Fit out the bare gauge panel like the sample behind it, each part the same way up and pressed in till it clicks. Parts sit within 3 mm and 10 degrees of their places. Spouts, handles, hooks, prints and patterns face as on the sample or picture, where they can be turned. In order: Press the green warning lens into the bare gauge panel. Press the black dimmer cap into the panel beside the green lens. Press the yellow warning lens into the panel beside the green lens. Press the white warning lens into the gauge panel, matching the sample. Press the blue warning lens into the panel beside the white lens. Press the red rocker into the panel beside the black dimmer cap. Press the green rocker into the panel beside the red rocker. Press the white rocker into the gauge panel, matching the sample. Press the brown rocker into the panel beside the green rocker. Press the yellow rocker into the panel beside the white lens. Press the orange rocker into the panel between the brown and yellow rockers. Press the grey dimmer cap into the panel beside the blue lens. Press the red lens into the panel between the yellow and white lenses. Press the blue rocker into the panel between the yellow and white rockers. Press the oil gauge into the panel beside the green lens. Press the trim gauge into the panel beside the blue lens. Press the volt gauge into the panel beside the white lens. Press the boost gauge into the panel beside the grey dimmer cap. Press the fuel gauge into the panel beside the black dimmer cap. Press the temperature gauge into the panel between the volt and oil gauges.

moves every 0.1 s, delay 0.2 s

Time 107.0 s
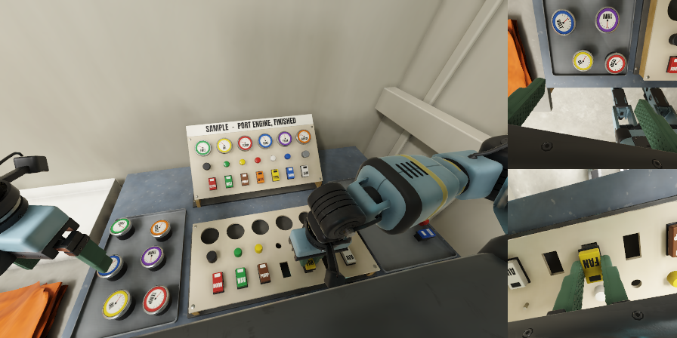C544 R529623297500600500402500482022e604555309 L421580281500600500600500498110e357547244 E489544

R501528500
R500524501
hold
R500508500
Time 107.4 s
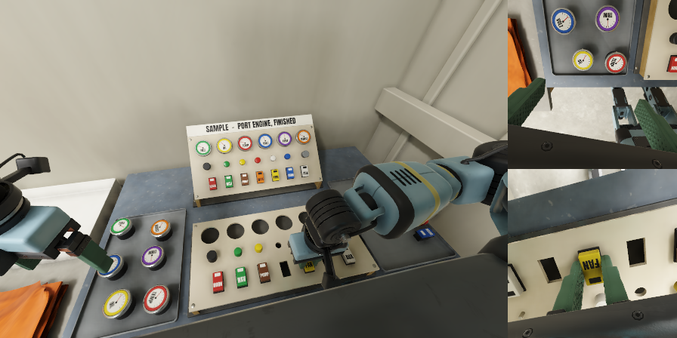C544 R529628297500600500402500482022e604559309 L421581281500600500600500498110e357548245 E489544

hold
R500507500
R500503500
R500500500
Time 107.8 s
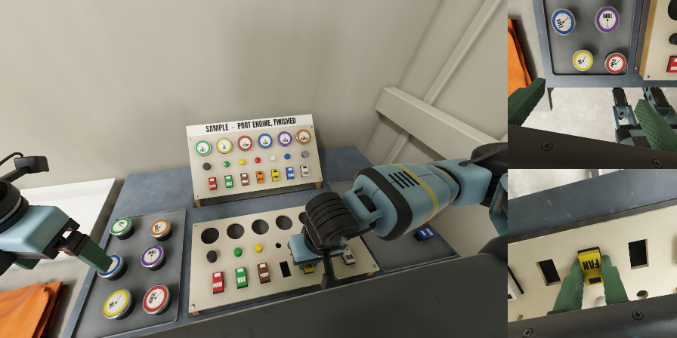C544 R529628297500600500402500482022e604559309 L421580281500600500600500498110e357547245 E489544

R500499500
hold
hold
hold
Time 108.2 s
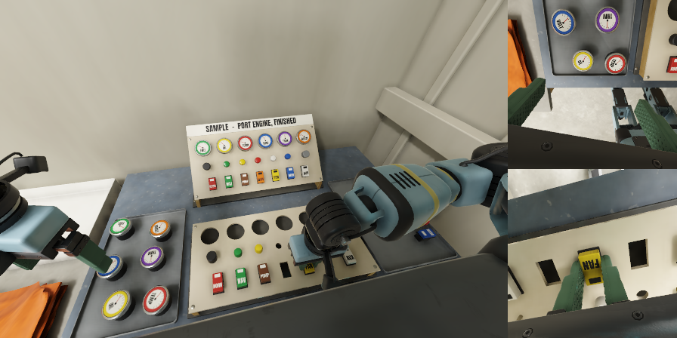C544 R530628296500600500402500482022e604559308 L421580281500600500600500498110e357547244 E489544

R500499500500500500511
hold
hold
hold
R500499500
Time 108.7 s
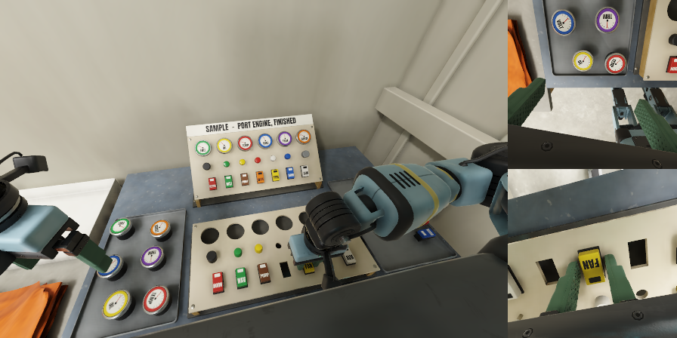C544 R529628297500600500402500481033e604558308 L421580281500600500600500498110e357547244 E489544

R502491501499503500500
R505484505500506500503
R516485516500508500500
R528490526500510500500
R537494532500511500500e533488472
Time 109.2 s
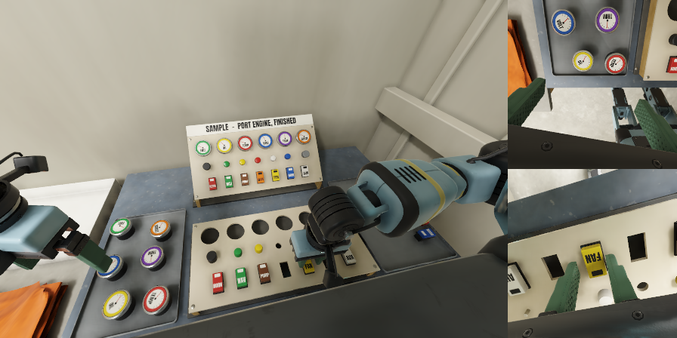C544 R531624298500600500401500486036e606556308 L421580281500600500600500498110e357547244 E489544

R541498532500511500500e531490470
R541500532500511500500e527494471
R541500532500511500500e521496474
R541500533500511500500
